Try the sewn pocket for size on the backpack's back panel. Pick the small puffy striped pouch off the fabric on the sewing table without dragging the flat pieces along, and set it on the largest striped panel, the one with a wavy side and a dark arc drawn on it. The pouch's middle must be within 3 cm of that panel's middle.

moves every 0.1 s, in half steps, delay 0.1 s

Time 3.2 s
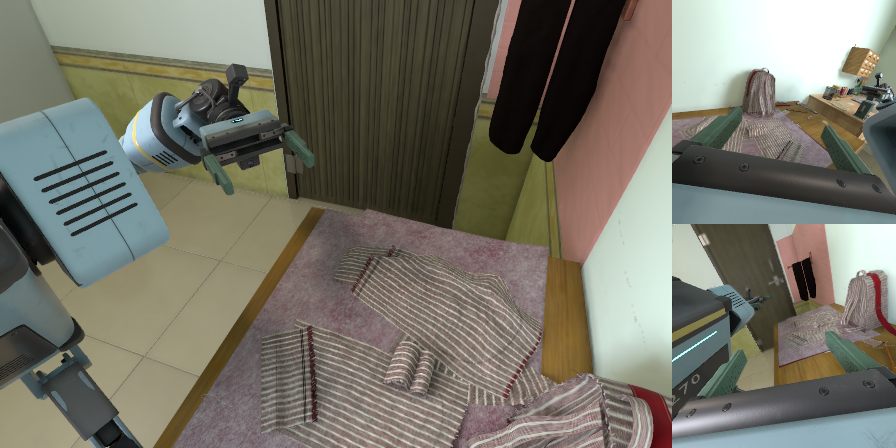C540 R445575232538507592591512461110e361616189 L475575368554507416416500446110e377605407

hold
L507502493502502500500
L516504484506504503500
L536510466513510506500
L554516448521514506500
L570524435525518507500
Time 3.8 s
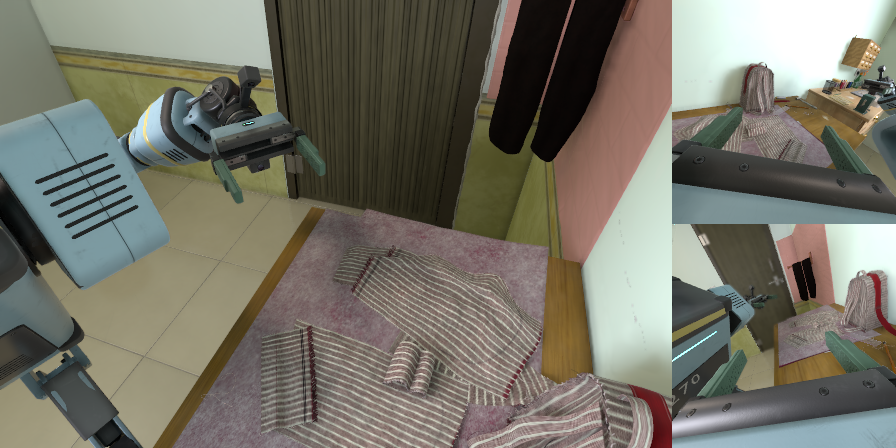C540 R444575232538507592591511461110e361616189 L481577362549515414413502451110e382602412

L574530432527520509500
L578536432529520509500
L578542434531520510500e646418542
L575550438531520510500e646426522
L575560442529520509500e647440502
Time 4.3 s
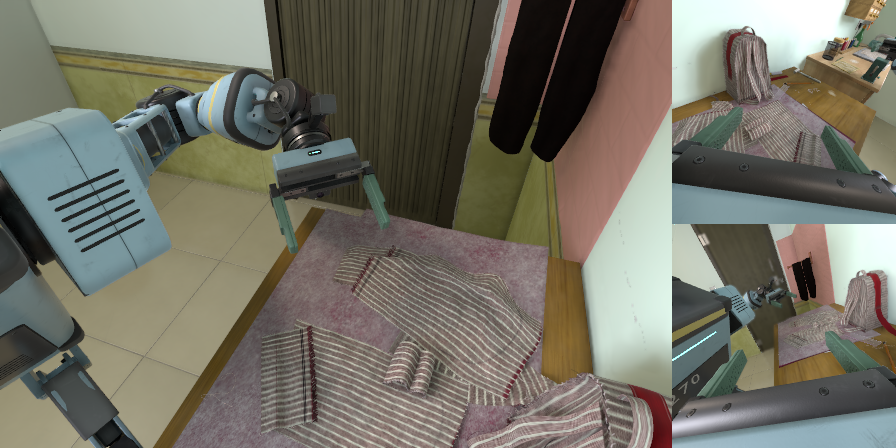C540 R444575232538507592591512461110e361616189 L501586345530541414405505470110e416584429

L572570450529520509500e636450487
L565578457529518509500e626466474
L554578470527516507500e606492470
L542570483523514507500e582496471
L527558491518512504500e555494476
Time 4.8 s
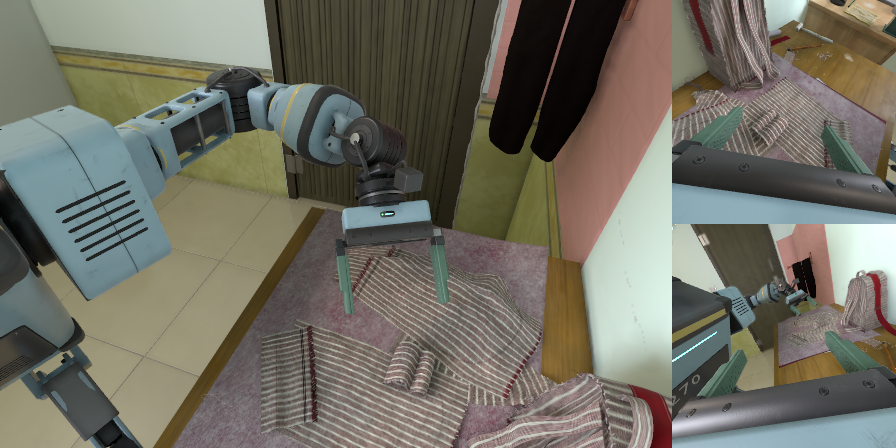C540 R445574232538507592591511461110e361616189 L518606333510564424401502488110e451574425

L515540496512508503500
L506522499
L502508500502500500500
hold
hold
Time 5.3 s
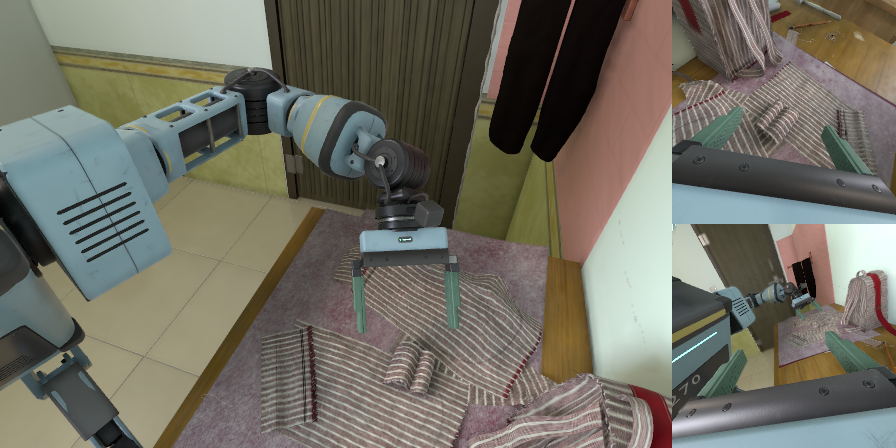C540 R444575232538507592591512461110e361616189 L521614332505569428400500493110e460573421

L500500500
L502510496
L503522490
L504540482
L504552480
L504552482
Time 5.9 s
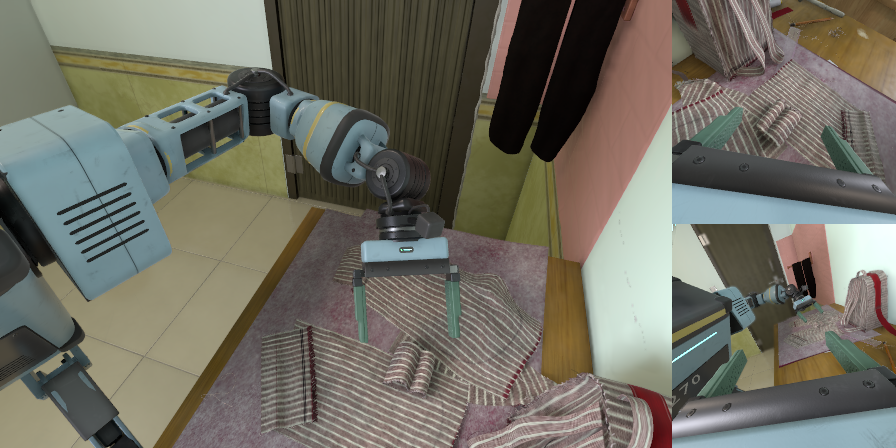C540 R444575232538507592591512461110e361616189 L521618330505569428400500493110e462573420

L502544486e513508489
L501530490e511510491
L501518494500500500460
L500510498500500500460
L500506500500500500460
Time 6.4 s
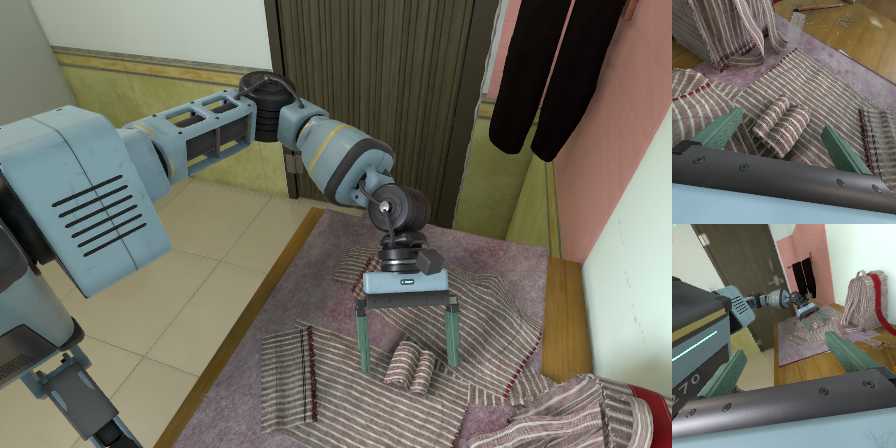C540 R445575232538507592591511461110e361615189 L522628327505569428400500493103e465574418

L500502500500500500460
L500500500500500500460
L500500500500500500490
L500500500500500500490
L500500500500500500490
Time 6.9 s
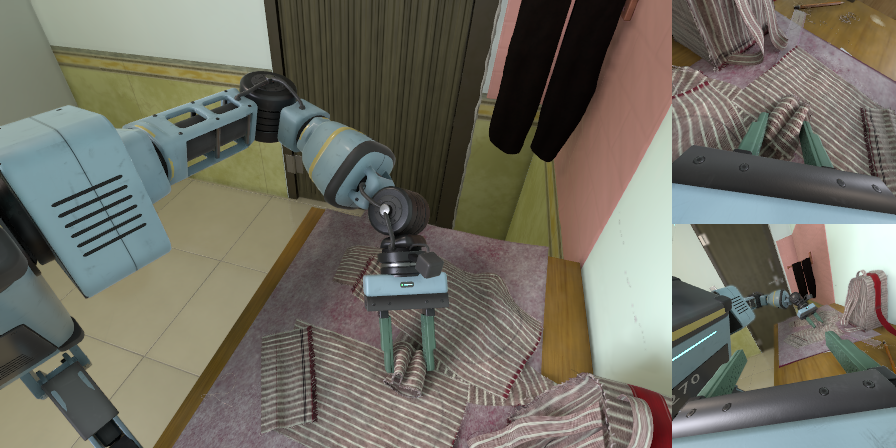C540 R444575232538507592591512461110e361616189 L522629327505569428400500493050e466574418

L500500500500500500490
L500500500500500500491
hold
hold
L500488500
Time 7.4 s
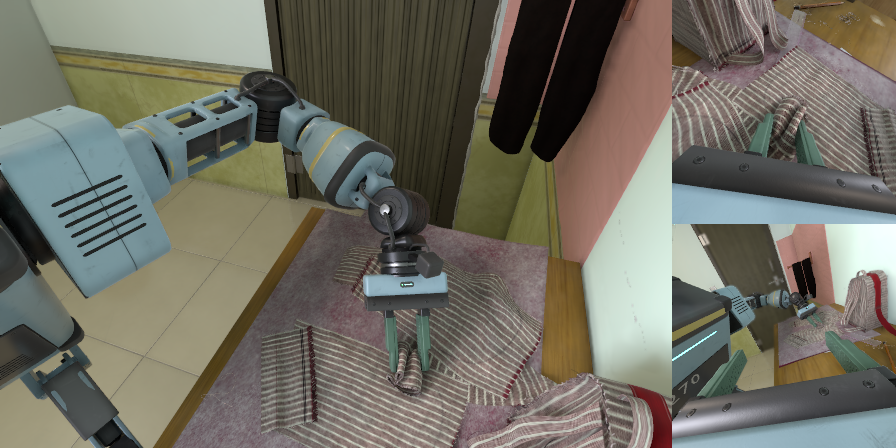C540 R444575232538507592591512461110e361615189 L522629327505569428400500493030e466574418

L500470502
L505450511
L512438519502500500503
L515450526
L513470524
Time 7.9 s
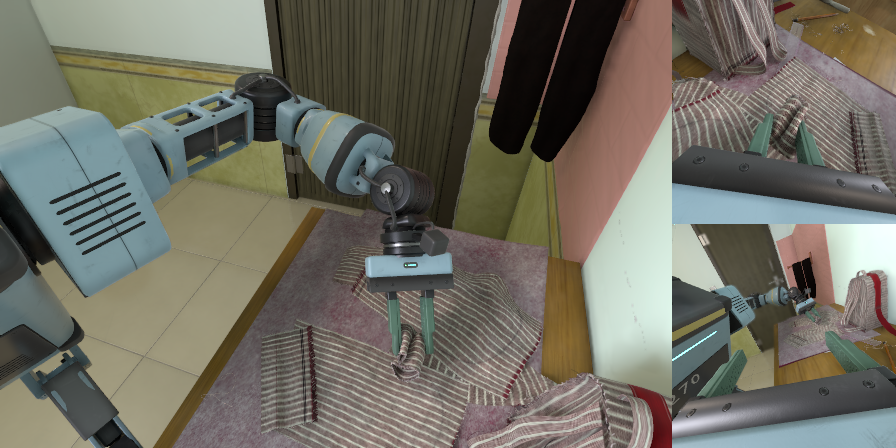C540 R444575232538507592591512461110e361615189 L523620329505570428400500493033e464575419

L508488515500500500497
L504496504
hold
hold
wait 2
L505500511498494500503
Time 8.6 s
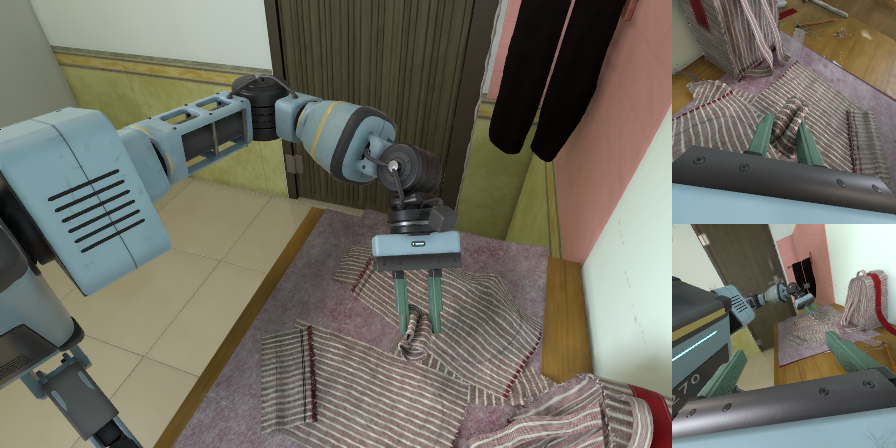C540 R445575232538507592591512461110e361616189 L525616332505570429400500493030e463575420

L513500524498488500500
L525500543498478500497
L534502556498472500500e468502517
L537510565498468500500e464498518
L537518563498466500500
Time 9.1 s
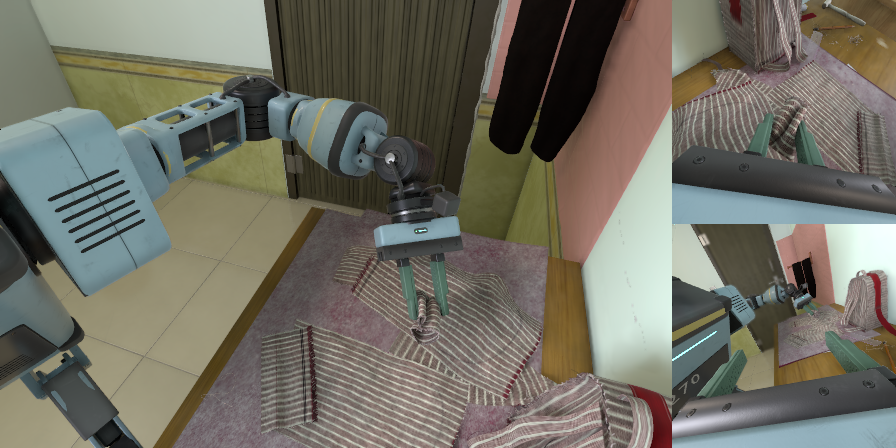C540 R445575232538507592591512461110e361616189 L530616340516569429402500478030e458576422

L536528558498466498500
L531540550498468498500
L520544534498470500503
L512542521498476500500
L507532511498484500500
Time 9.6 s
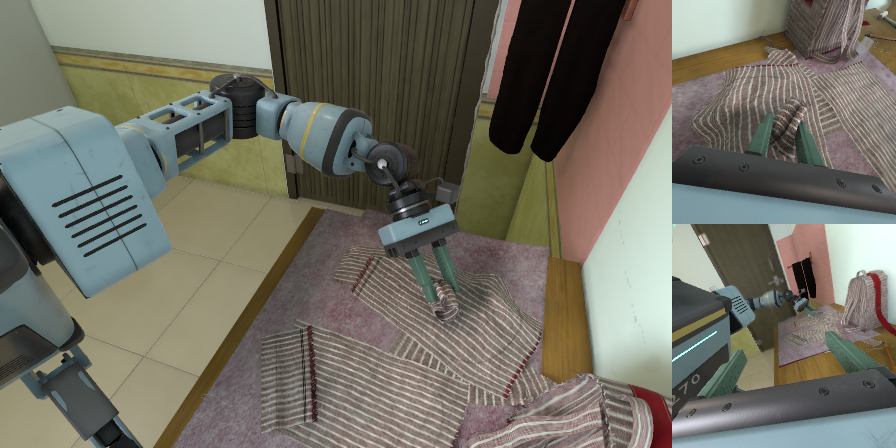C540 R444575232538507592591512461110e361616189 L538624355537567436413500450033e451577425

L504520502498490500497
L500510500
L500504500
hold
hold
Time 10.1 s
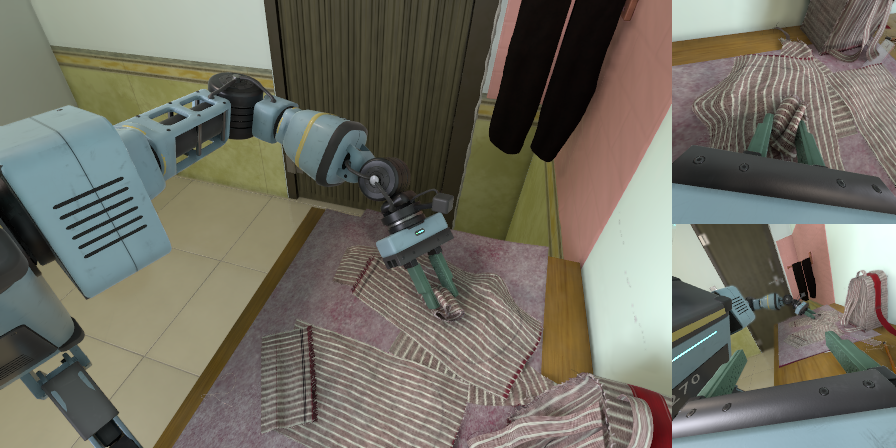C540 R444575232538507592591512461110e361616189 L539629356542566438418500443030e450577426

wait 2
L500500500500500500540
L500500500500500500540
L500500500500500500540
L500500500500500500539
hold
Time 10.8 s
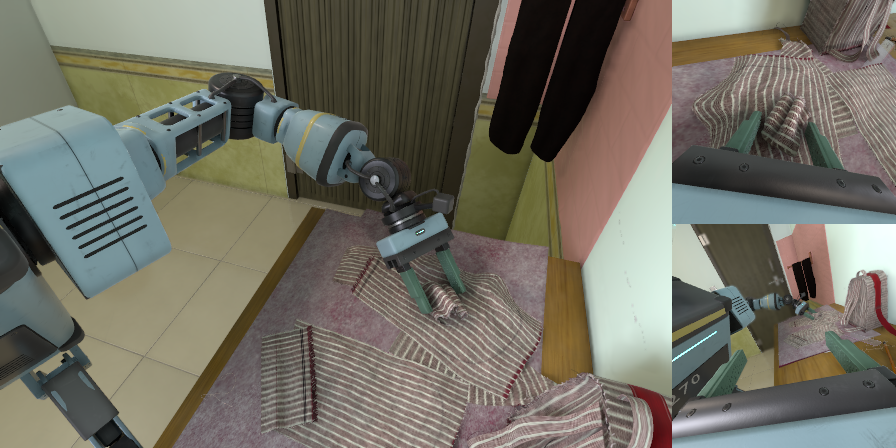C540 R444575232538507592591512461110e361616189 L539629356542566438418500443069e450577426

hold
hold
hold
L498494502502500500524
L495480506
L490460515
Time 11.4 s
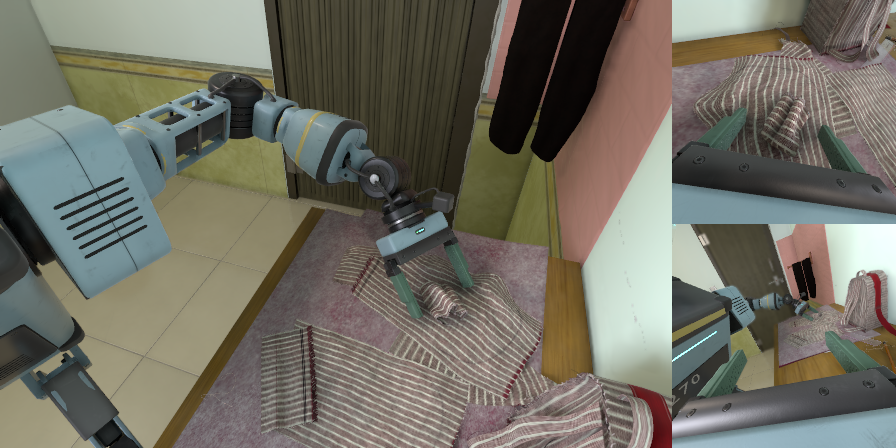C540 R445575232538507592591512461110e361616189 L539628356542567439418500443107e450577426

L483434526e466492512
Re498498500 L478420534e458488513
Re498500498 L476416536e458490511
L479430530
L485450523
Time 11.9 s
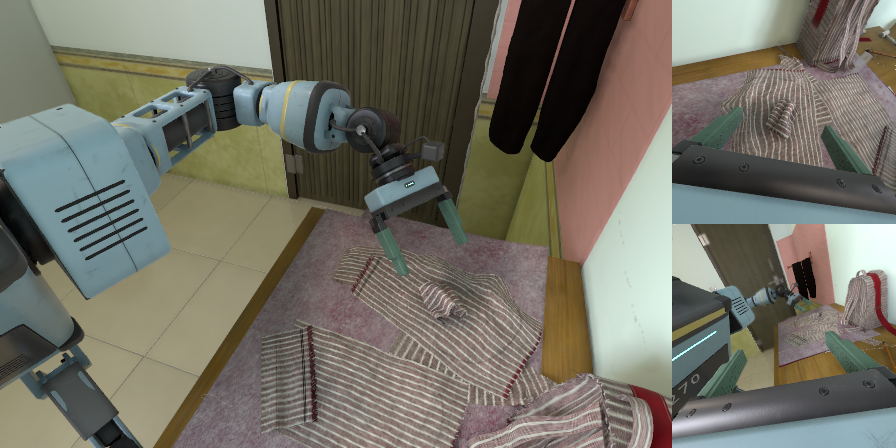C540 R444575232538507592591512461110e361615189 L534609364542567439418500443110e441574428

L492474513
L498490504
hold
L500500500
hold
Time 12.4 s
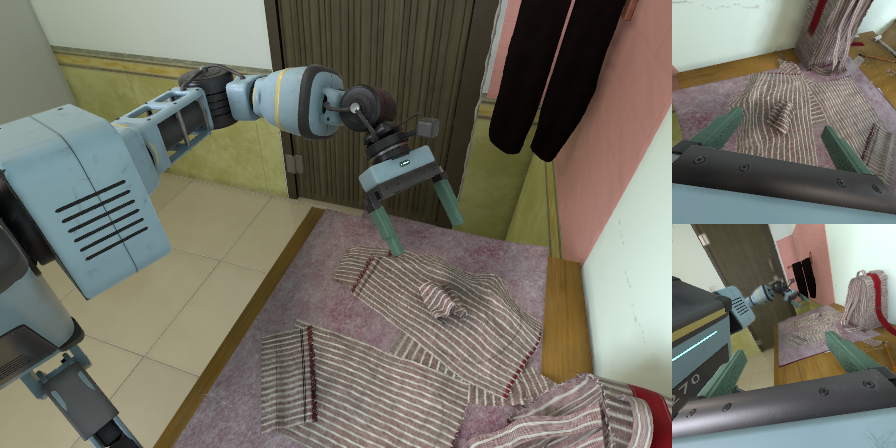C540 R445575232538507592591512461110e361615189 L532604366542567439418500443110e438574429

hold
hold
hold
hold
hold
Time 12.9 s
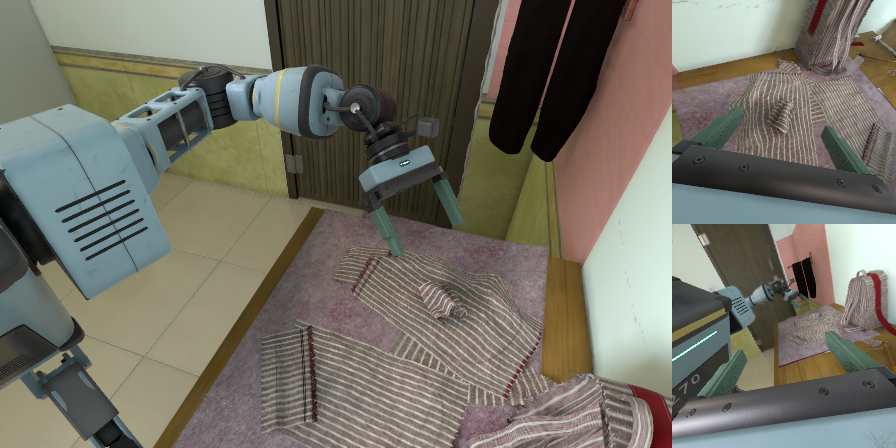C540 R444575232538507592591512461110e361615189 L532604366542567439418500443110e438574429

done
